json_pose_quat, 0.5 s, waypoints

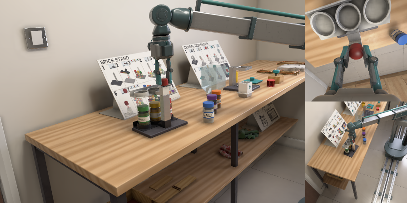R 722 -521 200, 0 -1 -100, -94 34 0, 30. Base. Camera 1442 120 391, -69 -67 -27, -68 73 -7
{"arm": {"position": [0.722, -0.521, 0.200], "rotation": [0.004, 0.575, -0.818, 0.002], "gripper": 0.030}, "base": [0.000, 0.000, 0.000]}

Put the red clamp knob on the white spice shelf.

{"arm": {"position": [0.722, -0.521, 0.197], "rotation": [0.003, 0.552, -0.834, 0.003], "gripper": 0.000}}
